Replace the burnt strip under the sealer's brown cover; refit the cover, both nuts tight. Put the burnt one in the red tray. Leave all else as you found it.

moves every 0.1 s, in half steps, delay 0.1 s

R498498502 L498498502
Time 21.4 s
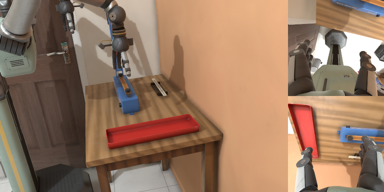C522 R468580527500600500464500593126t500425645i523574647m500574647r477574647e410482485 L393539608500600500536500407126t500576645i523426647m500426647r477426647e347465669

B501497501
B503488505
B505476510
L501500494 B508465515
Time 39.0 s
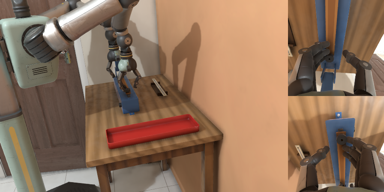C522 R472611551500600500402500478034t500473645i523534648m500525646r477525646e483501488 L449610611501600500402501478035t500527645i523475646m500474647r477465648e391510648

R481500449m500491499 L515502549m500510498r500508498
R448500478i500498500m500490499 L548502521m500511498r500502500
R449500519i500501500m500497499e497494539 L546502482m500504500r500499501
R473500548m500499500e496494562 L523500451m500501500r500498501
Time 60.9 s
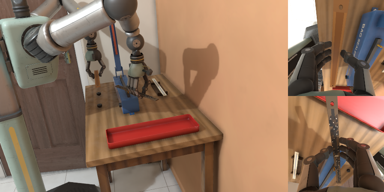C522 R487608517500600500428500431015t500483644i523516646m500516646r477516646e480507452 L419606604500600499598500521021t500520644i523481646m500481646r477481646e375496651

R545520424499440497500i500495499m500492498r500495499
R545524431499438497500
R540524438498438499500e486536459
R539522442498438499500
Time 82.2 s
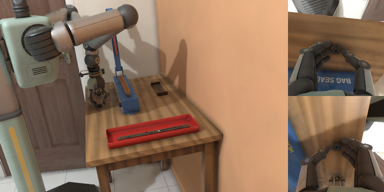C522 R427633561500600499403500476027t500476645i523521647m500521647r477521647e477523525 L416633608500600500477500597027t500523645i523479647m500478647r477479647e381520658

R499508497t500502500i500498500m500497500r500497500 Lt500497500i500502500m500502500r500502500
Rt500505500i500495500m500494500r500495500 Lt500496500i500505500m500505500r500505500
Rt500502500i500498500m500499500r500499500 L499498497t500497500
Rt500503499m500499499r500499499 Lt500500501i500499500m500501500r500499500
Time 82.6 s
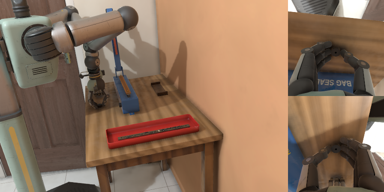C522 R427635561500600499403500476023t500479645i523519647m500519647r477518647e477525526 L417634608500600500478500597023t500520645i523481647m500480647r477481646e381522658

Rt500506498i500498499m500498499r500498499 Lt500497499i500500499m500502499r500500499
Rt500508497i500497498m500495498r500497498 Lt500494498i500501499m500503499r500501499
Ri500497499r500497499 Lt500491497i500503499m500504498r500503499
R499496497i500497499m500493498r500497499 L499496497502496501500t500493497m500505498
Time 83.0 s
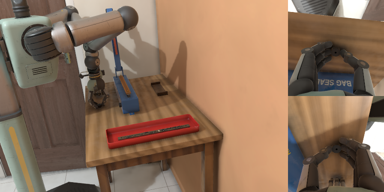C522 R427635561500600499403500476021t500482644i523517645m500520647r477516645e477525526 L417634608500600500478500597022t500519645i523482646m500480647r477482646e381522658

R501478498m500492498 L501480498502484501500t500493498i500503500m500507498r500503500
R503458499t500505499e503464486 L503460499500468500500m500508498
R505436498e501448477 L503440499500450500500t500495499e483464500
R507418498e502440469 L504426499500438500500i500502500m500509498e480454497
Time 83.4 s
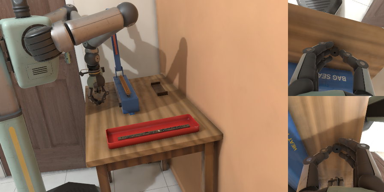C522 R428629561500600500403500476021t500482644i523515645m500521647r477514645e477521524 L417628608500600500461500592021t500517644i523485646m500478647r477484646e380520658

R516410495e504436457 L511418499500430500500m500510498r500501500e480454497
R527410490500502500500e506438445 L517420500500426500500e483458494
R546420484e512448428 L530426504500424500500
R563434477e517460415 L545432509499422502500t500493498i500501500r500501500
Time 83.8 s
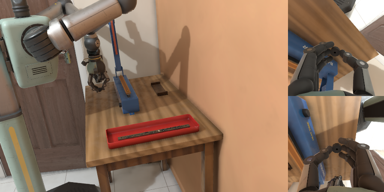C522 R432609560500600500403500477021t500482644i523515645m500521647r477514645e478507515 L420611608501600500419500559021t500517644i523486646m500479647r477485646e376510657

R578458470e517476413 L561446513499426502500
R588474465 L575460515500430500500
R589490463 L581478515500442500500m500511497r500501500
R583498467 L577490516502454501500
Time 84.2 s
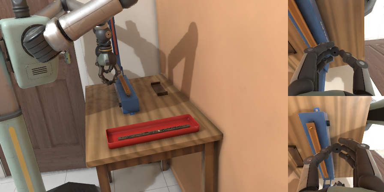C522 R450601554499600500403499477021t500482644i523515645m500521647r477514645e482501496 L434601612500600500400500508020t500517644i523487646m500479648r477486645e378505654

R576500471 L569496515502464501500t500494498m500509497
R562498475 L557498513501472498500t500495499
R545498480 L543498511501478498500t500496499r500499500e527502484
R530498487501502498500i500499500m500491497r500499500 L527498507501486498500i500499500m500508498e520498486
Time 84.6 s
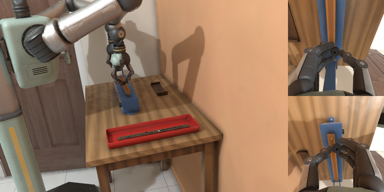C522 R465601547499600500403499477021t500482644i523515645m500521647r477514645e484503482 L449600615500600500402500482021t500517645i523487646m500479647r477487645e387506649

R515498493 L514498503501492498500t500496499
Lt500497499m500507498r500499500
Li500499500
hold
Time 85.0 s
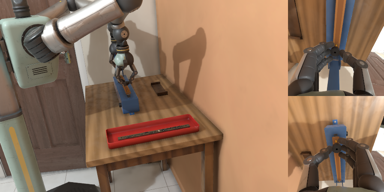C522 R468601546499600500403499477021t500482644i523514645m500520647r477513645e484504479 L452600616500600500403500477021t500518645i523486646m500479647r477486646e390506647

Lm500509497
R498498499 Lt500495498i500501500r500501500
Lt500493498m500510497
Li500502500
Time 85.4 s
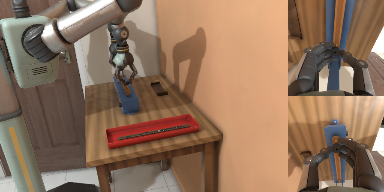C522 R468601546500600500403500477021t500482644i523514645m500520647r477513645e484504479 L452600616500600500403500477021t500518645i523486646m500479647r477485646e390506647

Lr500501500
Lm500509498
L496500501t500495498i500499500m500508498
R496498501 Lt500497499m500507498r500499500
Lt500498499i500498500r500498500
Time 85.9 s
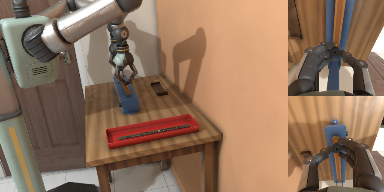C522 R468601546500600500403500478021t500482644i523514645m500520647r477513645e484504479 L452600616500600500403500477021t500517645i523487646m500479647r477487645e390506648

Lm500507498
Lt500498500i500498501r500498501
Lt500495498i500500501m500509497r500500501
R501506498 L496504499t500492497i500502499m500510497r500502499
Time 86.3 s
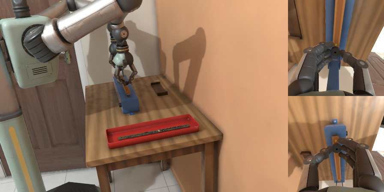C522 R468601546500600500403500477021t500482644i523514645m500520647r477513645e484504479 L452600616500600500403500477021t500519645i523485646m500479647r477484646e389506648

R503520499 L496516501r500503499
R501528498498500499500e504510512 L496526501499500502500t500493498i500501499m500508498r500502499
R498528499 L496526501m500509497
R497522501 L498520499t500493498i500501500m500510497
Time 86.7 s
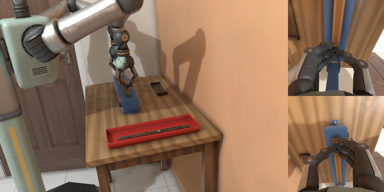C522 R469606546500600499403500477021t500482644i523514645m500520647r477513645e485505481 L451605616499600500403499477020t500517645i523487645m500479647r477487645e390508648

R498516499 L498516499
R499510497 L497512497t500494498i500500501m500509498
R497508497 L498508499t500495499m500508498r500499501
R496506499 L498504499t500496499i500498501
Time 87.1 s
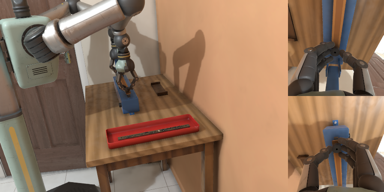C522 R469609546500600499403500477021t500482644i523514645m500520647r477513645e486507482 L451608616499600500403499477021t500517645i523487646m500479647r477487645e391510648

L498502499t500497499m500508498r500498501
Lt500498499i500498500m500507498
Lm500506498
Lt500498499r500499500
Li500499500m500505499r500499500
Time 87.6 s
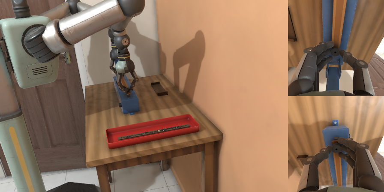C522 R469610546500600499403500477021t500482645i523514645m500520646r477513645e486508482 L451609616500600500403500477021t500519645i523485646m500479647r477485646e391511648

Lm500506499
R498500499t500503499m500496499 Lt500498499m500503499
Rt500501500m500499500 L496500499t500499500m500501500r500501500
R498502499t500499500i500501500m500501500r500501500 Lt500501500m500499500r500499500
Rt500499500 Li500499500
Rt500499500i500502500m500501500r500502500 L498502499t500502500m500499500r500498500
R496500499t500498500i500502500m500501500r500502500 L501504498t500502500i500498500r500498500
R497500490t500494500i500506500m500505500r500506500 L500504506t500506500i500494500m500495499r500495500
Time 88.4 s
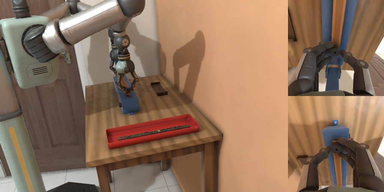C522 R469611546500600499403500477024t500480645i523515645m500521647r477514645e486508482 L451609616500600500403500477024t500520645i523484646m500477648r477483646e391511648

R501500477t500492500i500508501m500505500r500509501 L495500521t500507500i500492500r500493500
R514498477m500504500r500509501 L481498523m500497499r500493500
R531498490t500497500i500505501m500501500r500506501 L465498509
R527498514i500503501m500499500r500503501 L469498485m500501500
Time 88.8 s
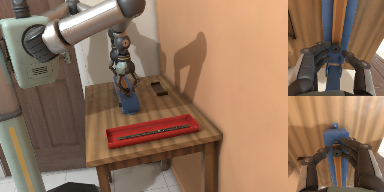C522 R470611543500600500403500477034t500474645i523522646m500526647r477522646e486509478 L450610620499600500403499477034t500525645i523477646m500473647r477477646e389512650

R508500539r500497500 L488500462e514496490
R493500559501500498500r500492499 L504502440i500509499m500503500e536498474
R486498571i500501500m500491499r500494499 L511502425i500508499m500511498e545500467
R472498552m500488498r500498500 L523500446i500502500m500514498e540502469
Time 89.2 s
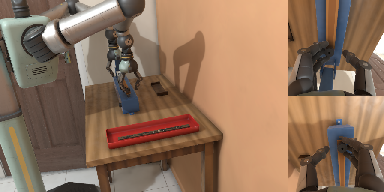C522 R472611549500600499403499477044t500473645i523526647m500534648r477526647e486509485 L448610613500600501403500476045t500527645i523474647m500465648r477474647e390511649

R451498513i500490499m500494499 L543502481r500511499e537504472
R453498469i500492499m500499500r500501500 L542500525i500499500m500501500r500510499
R480498447i500497500 L517498550m500498500r500503499
R506498441i500499500m500502500 L491496556r500501500
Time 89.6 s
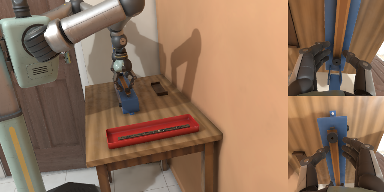C522 R465611552500600499403500477033t500473645i523525647m500523646r477525647e486508490 L456610610499600500403499477032t500527645i523476646m500478646r477475647e397511644

R516498442i500501500e502502437 L481496557r500499500
R526500454t500504499e500500451 L468498544501500498500t500496499
R545500492t500505499e500502483 L451498507
R542498527t500502500e502504520 L456498474t500498499
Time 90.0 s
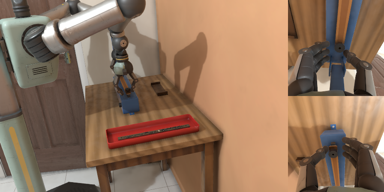C522 R468611541500600500403500477036t500471645i523525647m500525646r477525647e486509477 L452610621500600500403500477035t500528646i523475646m500475646r477476646e390511650

R513500549e500498549 L483498452
R493500563r500493499 L502502437i500508499
R486498571m500491499 L509502425i500506499m500510499e546498465
R472498550m500488499r500498500 L523500445i500502500m500513498
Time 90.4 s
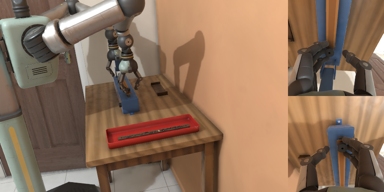C522 R472611549499600499403499477043t500473645i523527647m500534648r477527647e486508485 L448610613501600501403501476044t500526645i523473647m500465648r477474647e390511649

R452498511i500489498m500495499 L542502483r500511499
R453498469i500491498m500499500 L542500527m500502500r500510499
R480498447i500497500 L515498549m500499500r500503499
R504498440i500500501 L493498557
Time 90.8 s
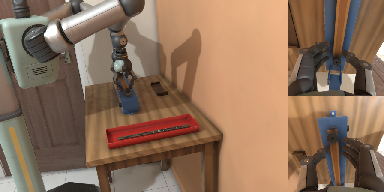C522 R465611552500600499403500477033t500473645i523525646m500524646r477525647e485508490 L456610610499600500403499477031t500526645i523475647m500477646r477475647e397511644

R514498441i500501501m500501500 L482498557r500499500
R526500454t500504499i500501500 L468498544e466496524
R548500491t500505499 L451498508t500496500e465492522
R542500527t500502499 L456498474
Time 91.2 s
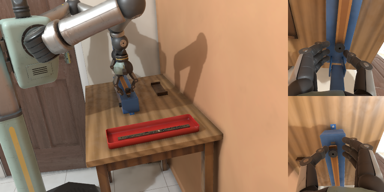C522 R468611541500600500403500477035t500472645i523525647m500525647r477525647e486509477 L452610621500600500403500477035t500528645i523475647m500476646r477476646e390511650

R513500549 L480498453t500499500
R493498563e499496565 L502502437
R485498573m500491499r500495499e496494575 L511502424i500507498m500510499
R470498551m500488498e495498558 L523500445i500502500m500513499r500501500
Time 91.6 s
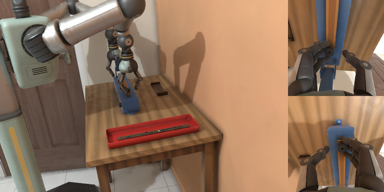C522 R472611549499600499403499477043t500474645i523527647m500534648r477526647e486509484 L448610613501600500403501476044t500526645i523474647m500465648r477474647e390511649

R452498511i500489498m500495499r500499500e496498524 L542502483r500511498
R454498467i500492499m500499500 L540500526i500499500m500501500r500509498
R480498447i500498500r500501500 L515498549r500503500
R506498441 L493498557m500498500r500500501
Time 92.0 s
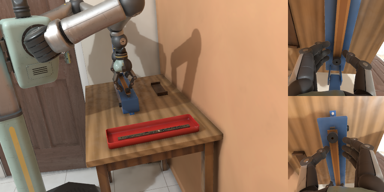C522 R465611552500600499403500477032t500474645i523525646m500524646r477524647e485508490 L456610610499600500403499477031t500526645i523475647m500477647r477475646e397511644

R516500440m500501500 L482498559r500499501
R526502456 L468498544r500499500e467494522
R547500493t500505500 L451498507t500496499
R542498525t500502500 L456498474
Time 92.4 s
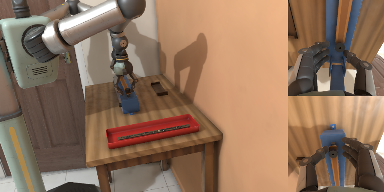C522 R468611541500600500403500477035t500472645i523524647m500525646r477525647e486510477 L452610621500600500403500477035t500528645i523475646m500475647r477475647e390511650

R512498546r500499500 L482498454t500499500
R491498563r500492499e498496567 L501502437i500507499
R485498573m500491499e496496575 L511502425i500506499m500510498
R472500552m500488499r500498500e496500556 L523500446i500502500m500513498
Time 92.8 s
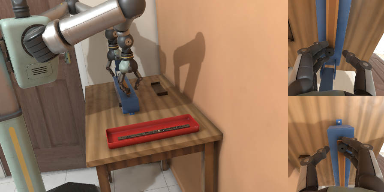C522 R472611549500600499403499477043t500474645i523526647m500534648r477527647e486509484 L448610613501600500403501476044t500526645i523473647m500465648r477473647e390511649

R451500513i500489498m500494499e498500525 L542502483r500511498
R453498469i500492498m500499500e501498485 L542500525m500501500r500510498
R483496445i500498500e503498454 L515498548r500503499
R504498438m500502500e504500440 L491498556
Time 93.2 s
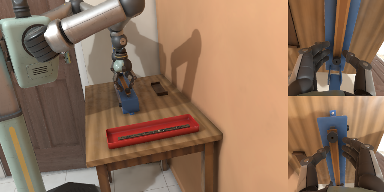C522 R465611553500600499403500477032t500474645i523525646m500523646r477525647e486509490 L456610610499600500403499477032t500526645i523475646m500477646r477475646e397511644

R514498441 L480498559r500499501
R525500458 L470498545
R546500495t500505499 L451498507
R542500525t500502500 L456498474e484494509
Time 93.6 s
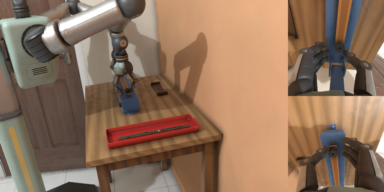C522 R468611541500600500403500477035t500472645i523525647m500525646r477525647e486509477 L452610621500600500403500477034t500528645i523475647m500476646r477475647e390511650

R513500547 L482498454e512492489
R493498563 L501500435m500501500
R484498573m500491499r500495499 L510502423i500507499m500509499
R472498552m500488499 L523502446i500502500m500513498
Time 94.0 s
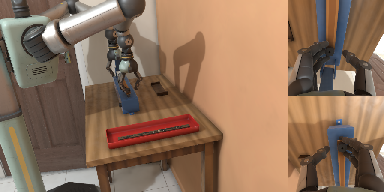C522 R472611549500600499403499477043t500474645i523527647m500534648r477526647e486509484 L448609613501600500403501476044t500527645i523474647m500465648r477474647e390510649

R454498512i500490498m500495499r500500499 L541502485m500507499r500511498
R453500469i500492498m500499500 L542500527i500499500m500501500r500510498
R478500446i500498499r500501500e505498455 L515498548r500503499
R504498440e504496440 L491498556r500501500
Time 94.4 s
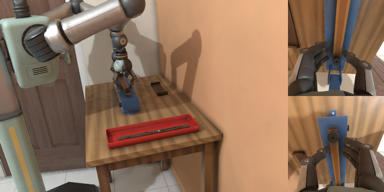C522 R465611552500600499403500477032t500474645i523525646m500524646r477525646e486510490 L456610610500600500403500477032t500527645i523476647m500477646r477475647e397511644

R516498440m500501500 L482498559r500499500
R526500454t500504499 L469498547e467494522
R547498493 L451498507r500499500
R542498525 L454498474
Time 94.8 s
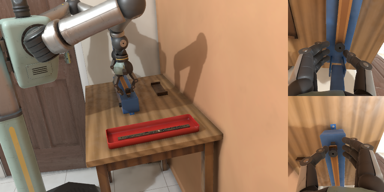C522 R468611541500600500403500477035t500472646i523524646m500525647r477526646e486510477 L452610621500600500403500477034t500528645i523475647m500476647r477476646e390511649

R512500546r500499500 L483498452
R493500563r500493499 L501502437i500507499
R485498573m500492499r500494499 L509502425i500506499m500510498
R472498552i500499500m500488498r500498500 L523502445i500502500m500513498r500501500
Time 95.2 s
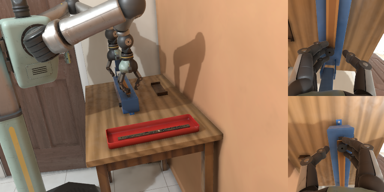C522 R472611549499600499403499477043t500473645i523526646m500534648r477527647e487510484 L448610613501600501403501476044t500527645i523473647m500465648r477474647e390510649

R451498513i500489499m500494499e496496524 L543502481r500511499e538500469
R453500469i500491499m500499500e500494487 L542500525m500501500r500510499
R478498446i500497500e504500457 L517496550r500503499
R504498440i500500501e504500440 L491498558r500501500
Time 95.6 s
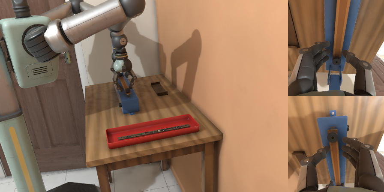C522 R465611552500600499403500477032t500473645i523525647m500523646r477525647e486509490 L456610610500600500403500477032t500527645i523475647m500477646r477475647e397510644

R516498440i500501500 L482498559r500499500
R513500450i500501500 L485498550m500499500
Rt500505499 L492498523t500496499
Rt500502500 Lt500499500
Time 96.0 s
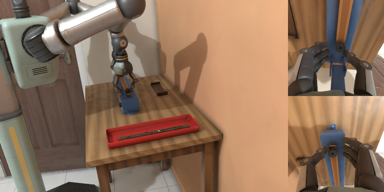C522 R467611541500600500403500477035t500472645i523524647m500524646r477525647e486510477 L453610622500600500403500477034t500528645i523475647m500476646r477476647e391511649

L498498499
R498498499
R513498505 L483498494
R540498514 L457498483
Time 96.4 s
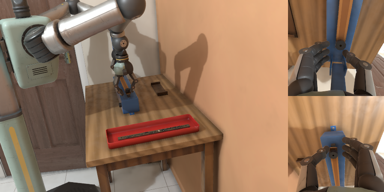C522 R467611540500600500403500477033t500474645i523525647m500524646r477525647e486510476 L453610622500600500403500477034t500527645i523475647m500475647r477475647e390511649

R538500530 L456498468
R511500548r500499500 L481498451
R493498563r500493499 L501502437i500507498e536496474
R485498573m500491499r500495499 L511502424i500507498m500510499
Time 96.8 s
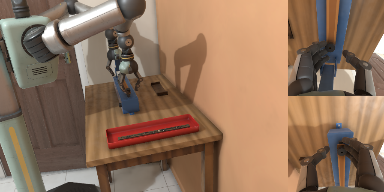C522 R473611546499600499403499477041t500474645i523525647m500533648r477529647e487510481 L447609617501600501403501476043t500527645i523470648m500466648r477475647e388511651

R472500550m500489498r500498499 L525502445i500502499m500514498
R452500509i500489498m500495499 L541502485m500507499r500511498
R454498467i500492499m500499500 L542498527m500501500r500509499
R478496446i500498499m500501500r500501500e502496456 L515498549r500503500
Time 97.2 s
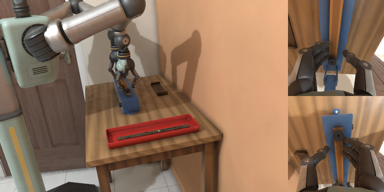C522 R467611555500600499403500477033t500474645i523527647m500524646r477524646e486510491 L454610608500600500403500477032t500527645i523476646m500477646r477473647e396510644

R504498440e501496441 L491498558r500501500
R516498440i500501500m500501500 L479498561r500499500
R526500454 L468498544e467494522
R545500492 L451498507t500496499
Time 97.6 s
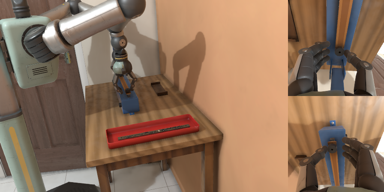C522 R466611543500600500403500477037t500470646i523524646m500525646r477525646e486509479 L454610619500600500403500477036t500530646i523476646m500476647r477476647e392511648

R542500525 L457498472t500498499
R513500547 L483500452
R492498561r500492499 L502502437
R484496579m500493499 L511502419i500508499
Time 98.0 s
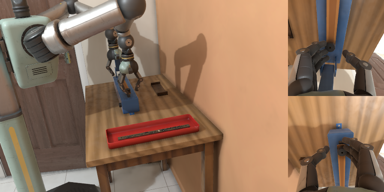C522 R473611545499600498403499477040t500473645i523525646m500531647r477531647e487510480 L447609617501600501403501476040t500526645i523469647m500468648r477475647e388510650

R470498551m500488498r500498500 L523502445i500502500m500513497
R449496525i500492499 L547500468m500512497e543504466
R455500470i500493499m500498500 L541498523m500503499r500510498e518496483
R480498447i500498500 L515498548r500503499
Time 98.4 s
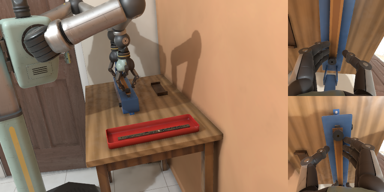C522 R467611555500600499403500477033t500473645i523527647m500524646r477525646e486510491 L454610608500600500403500477032t500526645i523476646m500476646r477472647e396511644

R504498457m500501501e502496456 L491498544m500498501r500501500
R520498486m500501500 L476498513m500498501
R519500500t500502499 L477498499t500499500
hold
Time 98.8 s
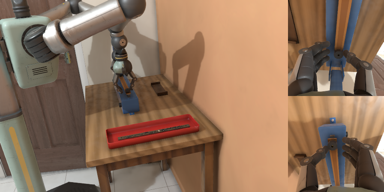C522 R467611547500600500403500477035t500472646i523525647m500525647r477525647e486510484 L453610615500600500403500477034t500528645i523476646m500476646r477475646e393510647

R502498501 L497498497
hold
hold
hold
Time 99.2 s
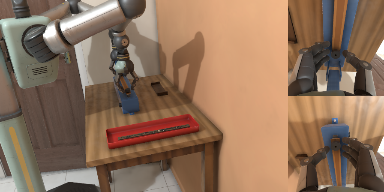C522 R468611548500600499403500477034t500474645i523525647m500525646r477525647e486510484 L452610614500600500403500477034t500527645i523476646m500475647r477475647e393510647

R498496499t500503500i500496500m500497500r500497500 Lt500497500i500503500m500504500r500503500
R500496500t500505500i500495500m500496500r500495500 L499496497t500495500i500504500m500505500r500505500
R500496500i500495500m500496500 Li500504500m500505500
R498498499500502500500t500505500i500495500m500496500r500495500 L498498499500502500500t500495500i500504500m500505500r500505500
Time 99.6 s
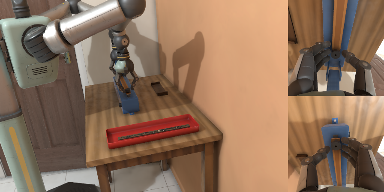C522 R468610548500600499403500477029t500476645i523522647m500522646r477522647e486510484 L452609614500600500403500477028t500524645i523478646m500479647r477478647e393510647

R498498499500516500500t500505500i500495500m500496500r500495500 L496500499500516500500t500495500i500504500m500505500r500505500
R500500500500530500500t500505500m500496500 L494500498500530500500i500504500
R502500501500536500500t500501500i500499500m500501500r500500499 L494500498500536500500i500501500m500501500r500501500
R501500498500536500500t500507497i500497499m500497499r500497499 L496498501500536500500t500491497i500503499m500505498r500503499
